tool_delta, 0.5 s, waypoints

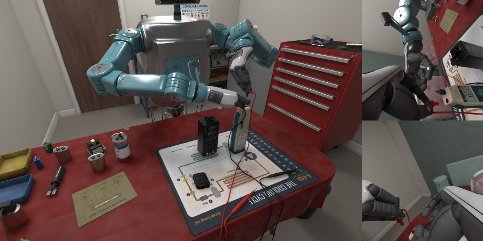R 187 259 571, 68 41 61, 67 0 -74, 9, tips 18 30 106, 18 64 108, 6 44 74. L 222 233 603, 39 83 -39, 64 6 77, 0, tips 15 -37 124, 16 -56 125, 7 -45 63. Base. Camera 494, -1 51 86, 100 3 0

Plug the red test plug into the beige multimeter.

R494484426497461501501t500500500i500500500m500500500 L504494513487501485500t503473488i505525488m500500500
